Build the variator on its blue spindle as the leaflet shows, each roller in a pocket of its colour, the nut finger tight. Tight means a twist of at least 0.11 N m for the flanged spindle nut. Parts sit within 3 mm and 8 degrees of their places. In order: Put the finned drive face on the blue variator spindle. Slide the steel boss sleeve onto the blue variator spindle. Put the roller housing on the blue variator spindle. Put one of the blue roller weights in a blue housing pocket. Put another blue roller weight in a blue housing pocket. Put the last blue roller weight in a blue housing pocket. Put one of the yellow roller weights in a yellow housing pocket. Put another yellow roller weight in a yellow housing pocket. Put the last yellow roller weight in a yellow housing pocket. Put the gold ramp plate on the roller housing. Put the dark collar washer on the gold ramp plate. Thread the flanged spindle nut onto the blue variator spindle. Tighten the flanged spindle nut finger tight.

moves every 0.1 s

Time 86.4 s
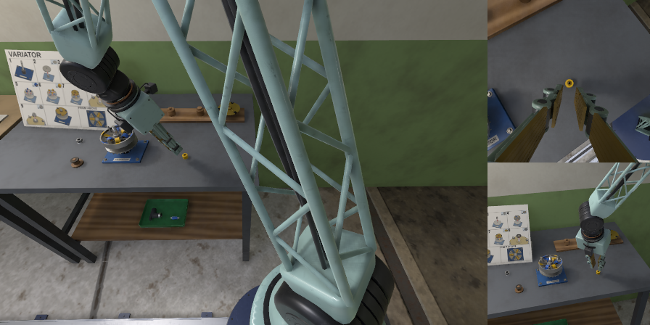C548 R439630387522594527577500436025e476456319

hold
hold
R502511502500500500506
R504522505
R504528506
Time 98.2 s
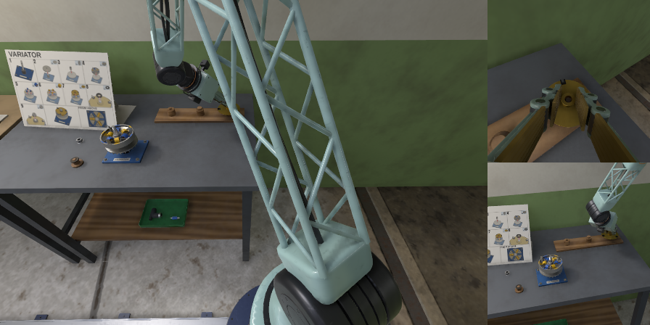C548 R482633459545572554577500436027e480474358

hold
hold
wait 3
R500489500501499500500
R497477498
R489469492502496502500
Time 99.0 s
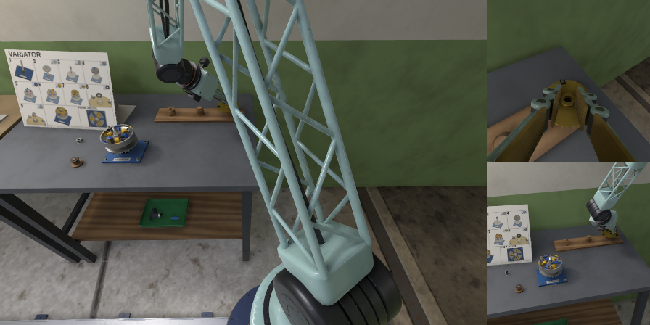C548 R481628459544571555578500437026e481472355

R478469486502492502500
R467473478502488501500
R458480473501485500500
R454487471500483499500
R452491470499481499500
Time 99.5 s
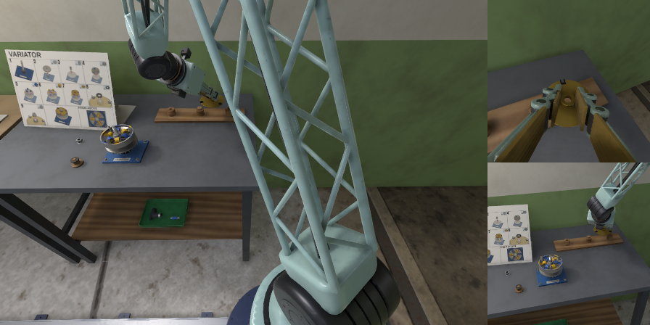C548 R464616448530570565590503456026e482462338

R452493470498480500500
R453493470498480500500
R454493470498480501500
R455494470498480501500
R454493471498480501500
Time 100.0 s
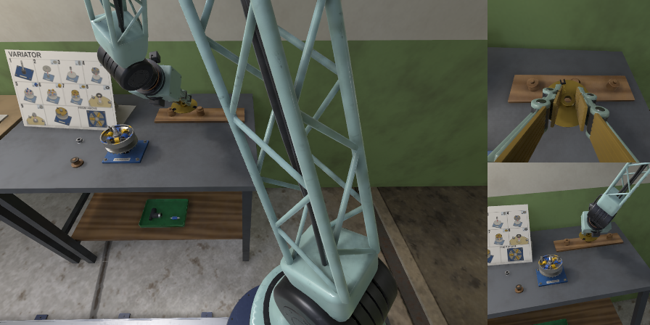C548 R439612432507570571599501490026e481456324

R453493470498480500500
R452493470498479500500
R451493469498479501500
R451493469498480501500
R451493469499481501500
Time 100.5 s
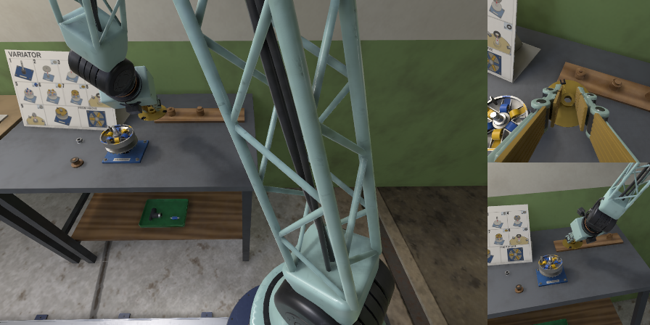C548 R415609415483571568597499525026e482452314

R452493470499483501500
R454494471500484501500
R458496474499486501500
R464499478499489501500
R475504485499493501500
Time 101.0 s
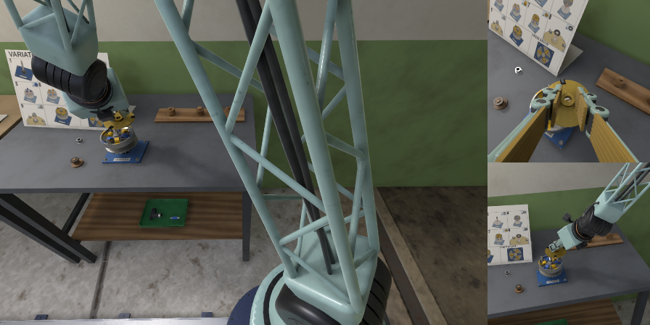C548 R393607401468572562588499547026e479452309

R483507491500495501500
R492505496
hold
R500499500
hold
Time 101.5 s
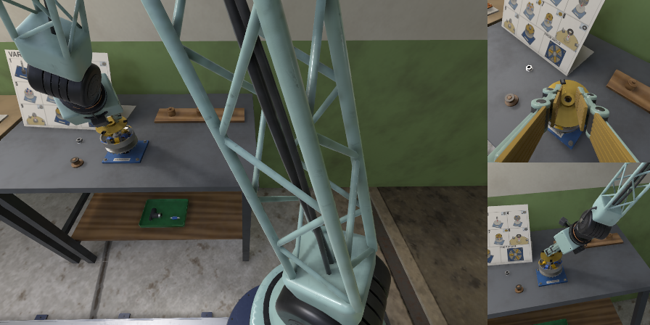C548 R388608398464571560586500551026e476453309

hold
hold
R498504503
R497509506500499500500
R497512505
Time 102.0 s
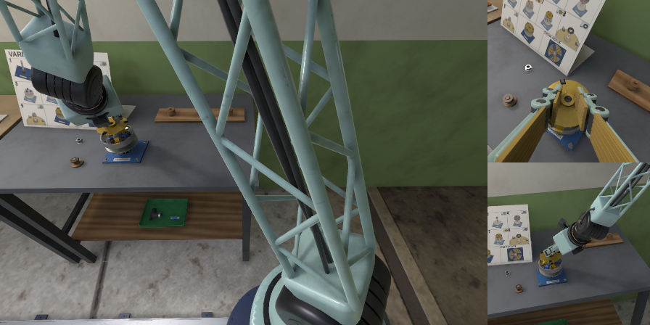C548 R387611400464572560586500552026e475454311

R499511502
R500510499
R500511500
R500510500
R500509500
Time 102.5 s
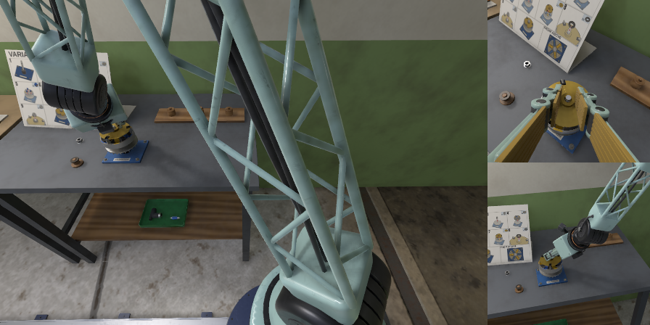C548 R387617400464571560586500552026e471457314

R500506500
R500503500
R500501500500497500500
R500502500500494500500
R500501500500492500500
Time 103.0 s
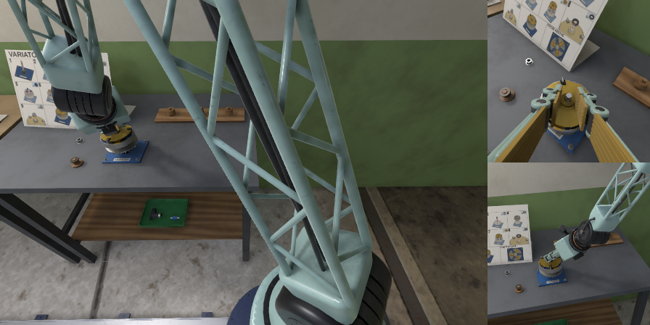C548 R387618400461571558582500557026e470457315

R501502501499492500500
R501501501500492500500
R500501500500493500500
R500501500500495500500
hold
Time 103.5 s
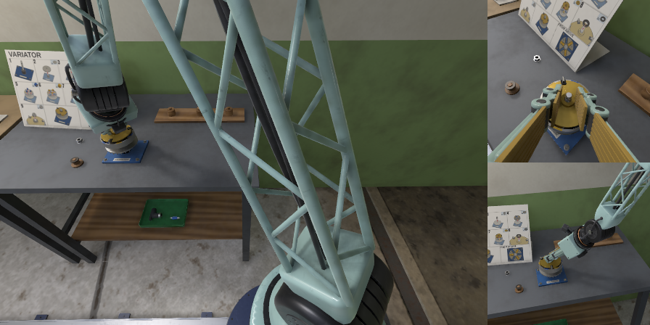C548 R387619400454572553575500566026e473457319

hold
hold
R500501500500500500515
hold
hold
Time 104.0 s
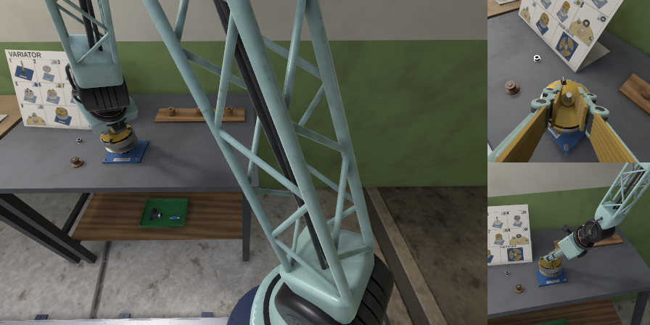C548 R387619400454571553575500566026e473457319

hold
hold
R500501500
hold
hold
R501495499
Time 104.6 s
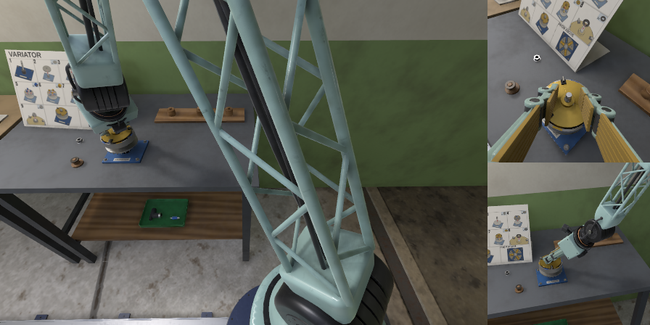C548 R387619400454572553575500566041e473457319

R502486497
R504473494501500501500
R504465492502501502500
R496463486502500503500
R483466479503499504500
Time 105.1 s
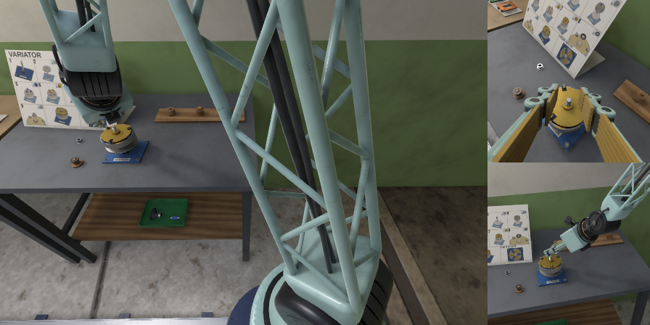C548 R388605396452569554575500566041e483450310

R470482475502499504500
R460503474
R455522477
R455529479
R459531481
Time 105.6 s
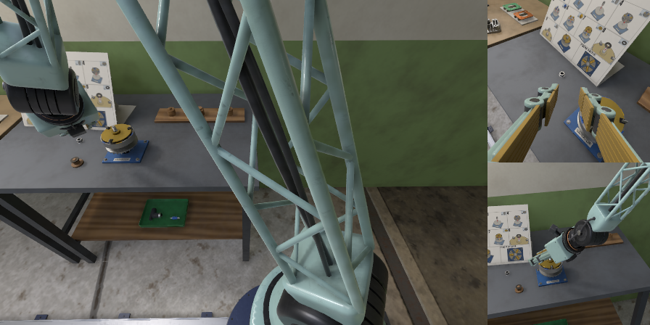C548 R369608384450567555575501566041e470454305

R461533484500500500500
R465534487499500499500
R473533492499500499500
R483528498
R490523501500499500500
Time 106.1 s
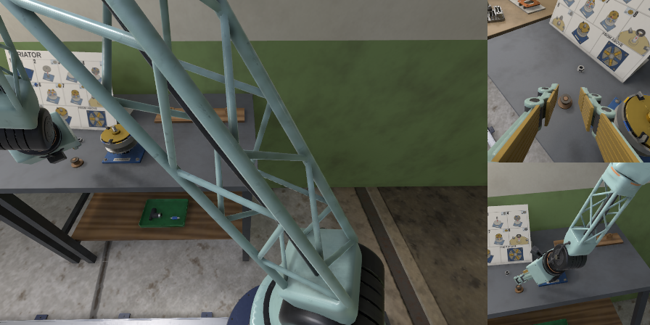C548 R353624378453568556576500565041e450466307

R496515502499500499500
R499507501
hold
hold
hold
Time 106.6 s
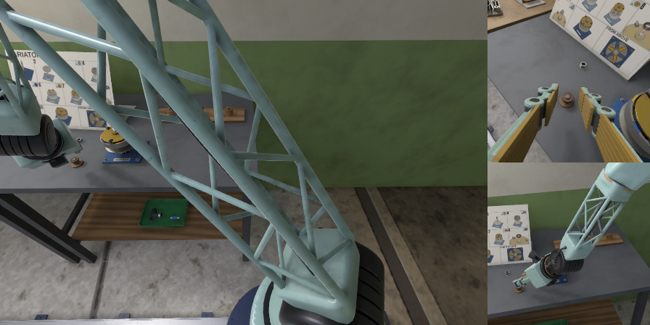C548 R352628379453569555576500565041e447468308

R496509505
R493517509
R491522512
R492519510
R494516508
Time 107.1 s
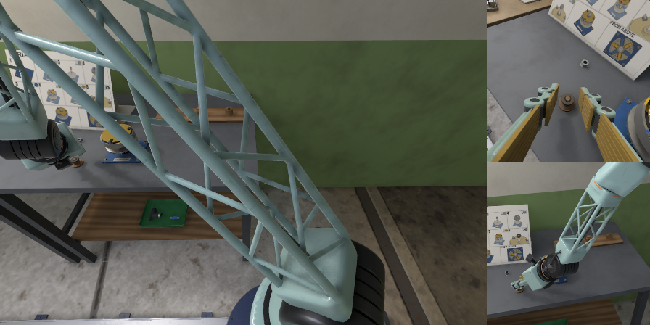C548 R349636383454569555576500565041e441474313

R495512506
R498504504501499501500
hold
hold
hold
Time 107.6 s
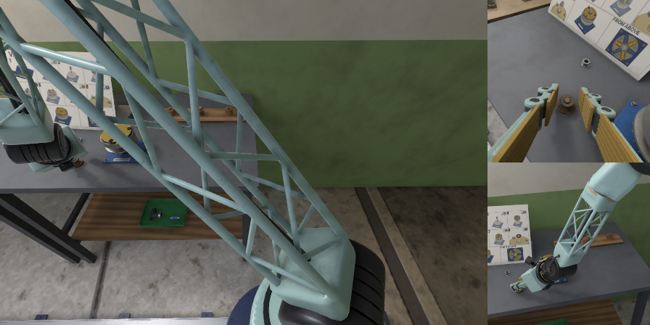C548 R348639385453569555576500565041e438477315

R500500500500500500473
hold
hold
hold
hold
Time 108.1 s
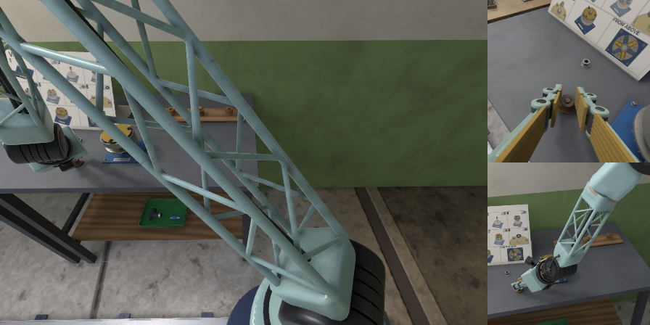C548 R348639385453569555576500565026e438477315

hold
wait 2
R500490500
R501478500500501500500
R505467500499504500500
R509462503499508500500
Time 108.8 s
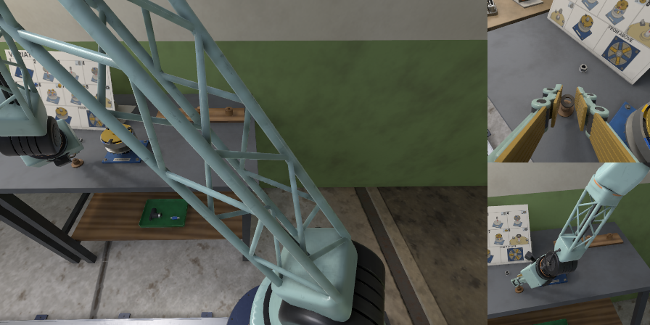C548 R348631385453569556577500564026e443472312

R518461507500512499500
R527462511501515499500
R537469513501518499500
R544476514501520499500
R548482516501520498500
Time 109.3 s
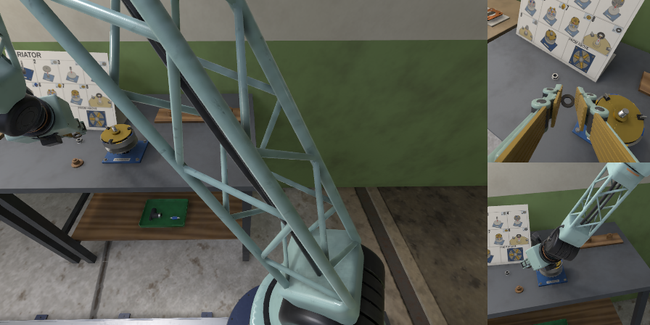C548 R363613390468569565591502542026e456462306

R549485517501519498500
R545490516500516498500
R539493514501512498500
R529500511501508498500
R519506507
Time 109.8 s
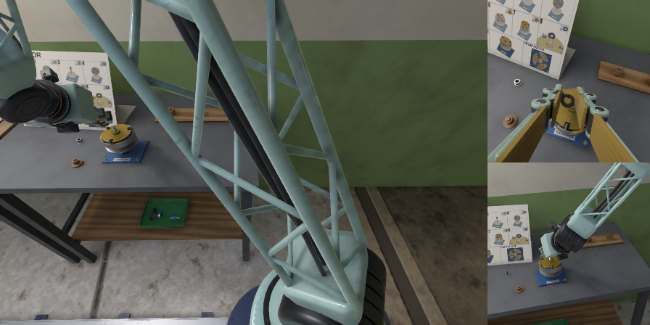C548 R384608397485569571598501521026e463458305

R510507504
hold
R501500500500501500500
hold
hold
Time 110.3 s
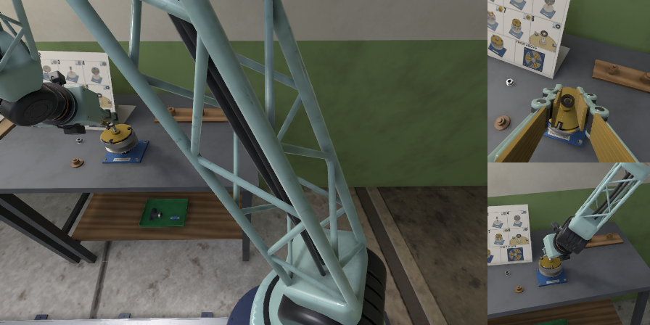C548 R387610398487569571598500518026e463458306

R499505503
R499509505
R499511505
R500508502
R500508500
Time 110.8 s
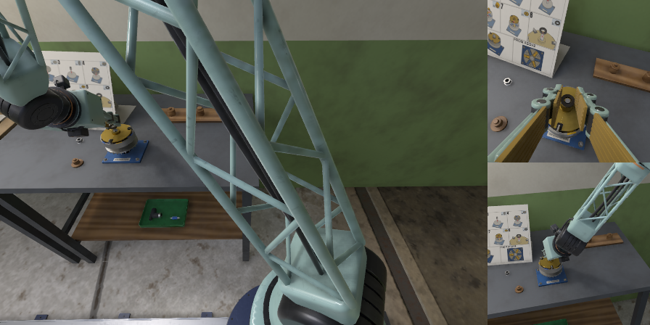C548 R387614400487569571598500518026e460460308

R500509500
R500509499
R500508499
hold
hold
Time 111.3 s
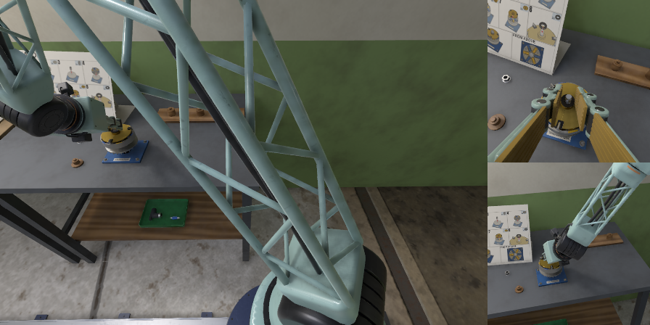C548 R387617400487569572598500518026e458462309

hold
R500500500500500500512
hold
hold
hold
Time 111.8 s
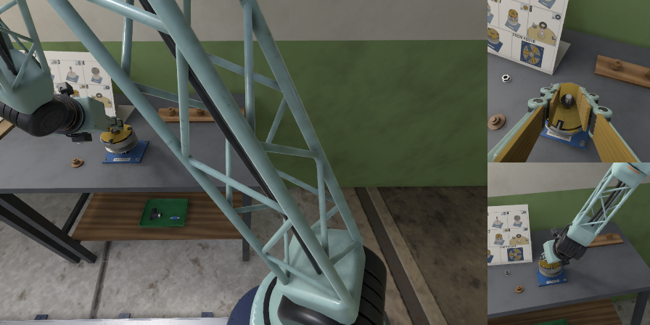C548 R387617400487569571598500518038e458462309

hold
hold
R500495499
R501485495
R498474492499500499500
R492467491496501499500
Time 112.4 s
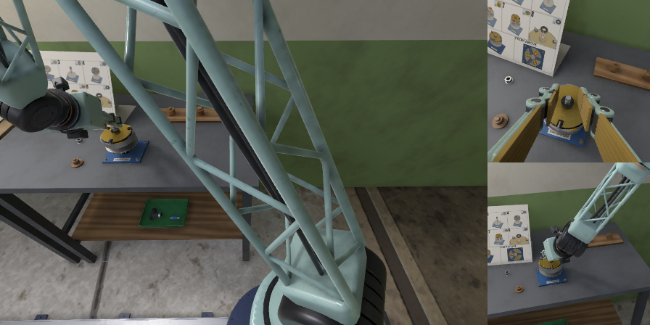C548 R386612398487569571598500519038e461459307

R482472496492501499500
R472486504489501499500
R464500511487502499500
R464507513487502499500
R467510513486501500500
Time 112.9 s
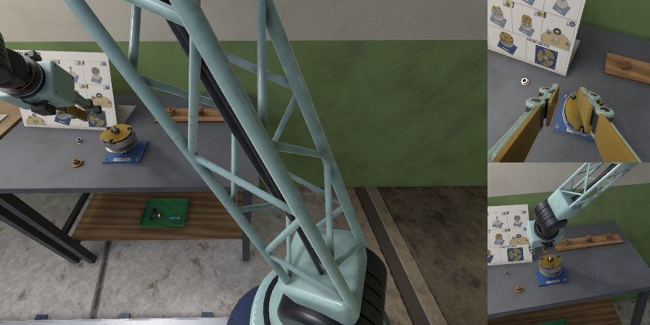C548 R373605400491582557599500515038e460461310

R469512514486501500500
R468515516485502500500
R467516515484502500500
R466517517483502500500
R463518517482502500500
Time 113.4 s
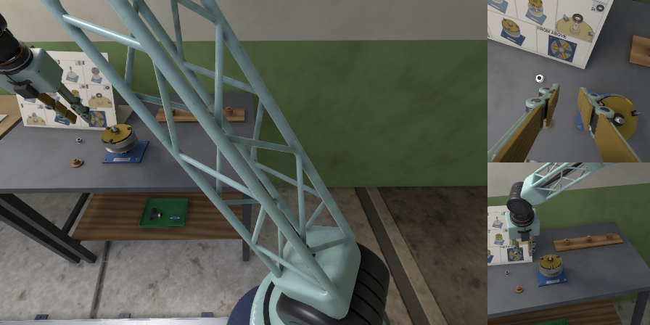C548 R356612407496595532599501510038e446475325

R462520517482502500500
R465521516484502500500
R468521516487501500500
R471524515489501500500
R476525512492502500500
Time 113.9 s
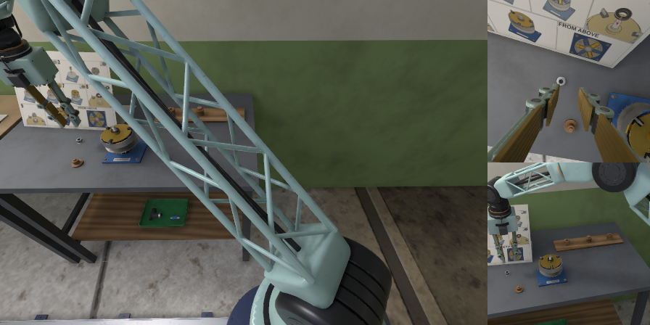C548 R337622414500600505600499507038e429502345

R485524508495501501500
R493519504498501501500
R499511503
R500504501500500501500
hold
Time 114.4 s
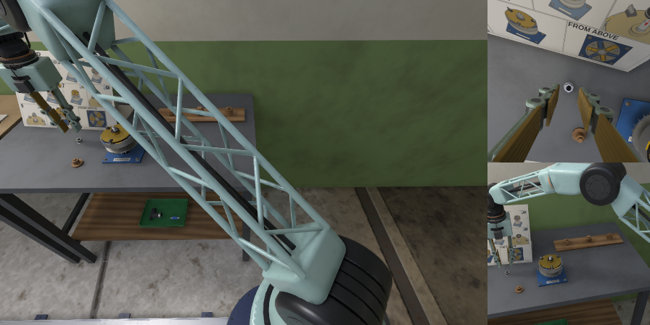C548 R333630417501600500600499505038e424512351

hold
R500511499500500501496
R500522499
R500529500
R500526499
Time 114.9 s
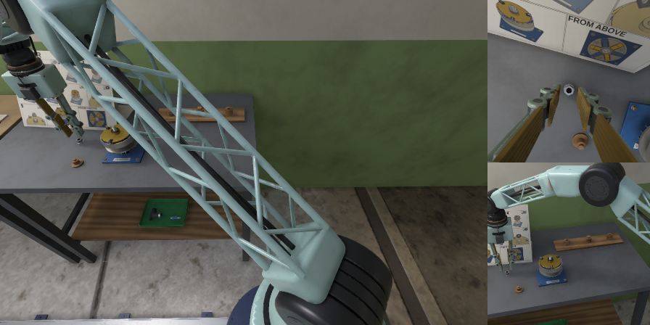C548 R333638416500600499600500505034e424514351

R500519500501500500500
R500515499
R500508499
hold
hold
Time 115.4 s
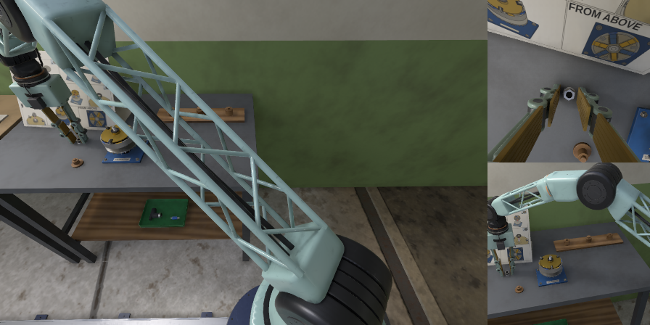C548 R333644416500600500600500506034e422516352

hold
R501500501500500500466
hold
R500500500
hold
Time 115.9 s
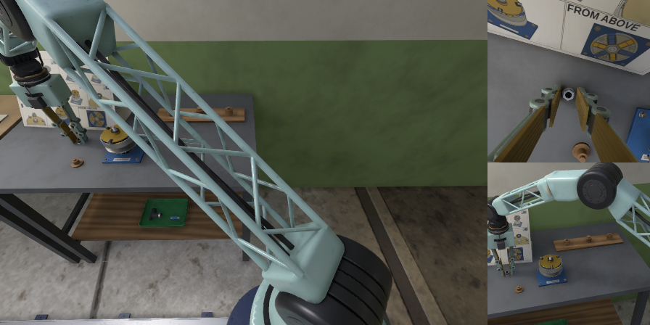C548 R333644416500600500600500506024e422516352

hold
hold
hold
hold
R500489500
R501477500500499500500
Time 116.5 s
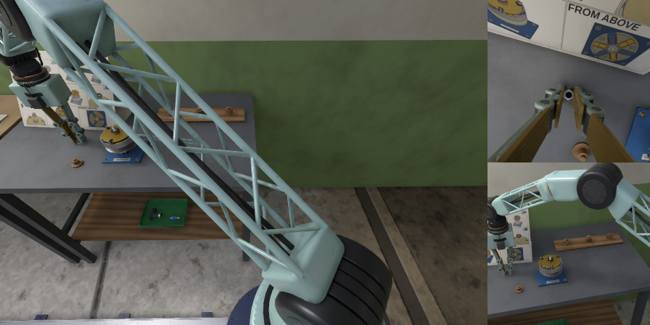C548 R333643416500600500600500506018e423515351

R505463498500498500500
R511460496500497500500
R524457492499495499500
R535460488499493499500
R544467484499492499500
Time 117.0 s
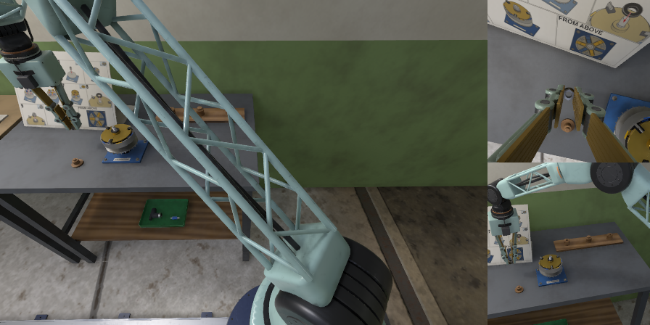C548 R342623413499600501599501513018e433499346

R550474482499491499500
R553480483499491498500
R554483482498491498500
R553484481498492497500
R551486482498493497500
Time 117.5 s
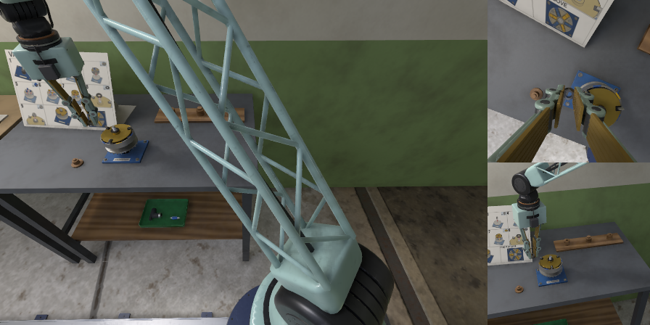C548 R369612404498600501596502529018e453475336

R546488485499494497500
R539493487499496498500
R528500490
R518505494499499498500
R508506498
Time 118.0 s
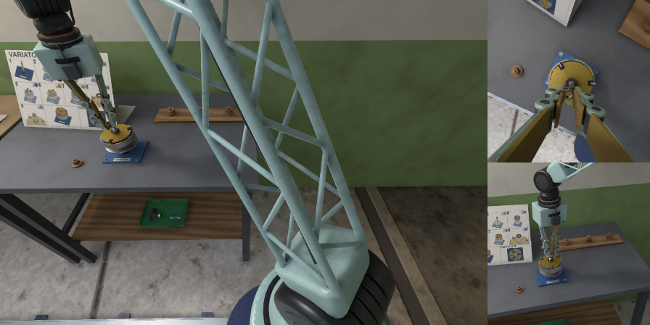C548 R387610398499600501594501535018e465465330

hold
hold
hold
R498502506
R496504511
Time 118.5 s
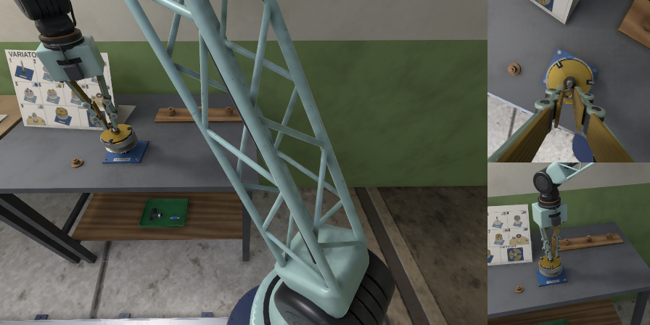C548 R387610398500600501594500535018e465466332

R496506511
R498506506
R499505502
R499505500
R499506500
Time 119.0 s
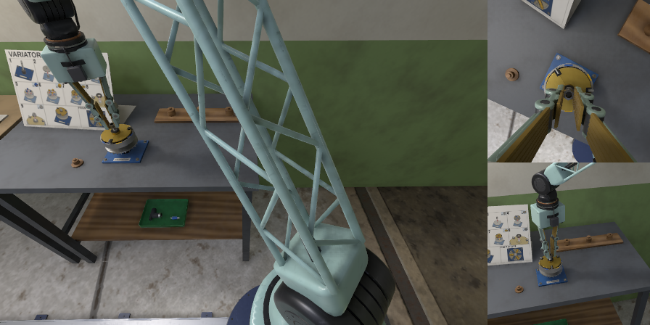C548 R386613401500600500594500535018e463469334

R500506500
R500504500
hold
hold
R500501500500517500500
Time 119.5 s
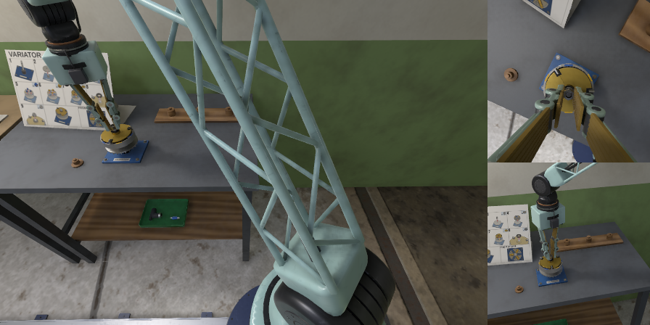C548 R386615401500600500594500535018e462469335

R500501500500533500500
R500501500500541500500
R500501500500541500500
R500501500500541500500
R500501500500540500500
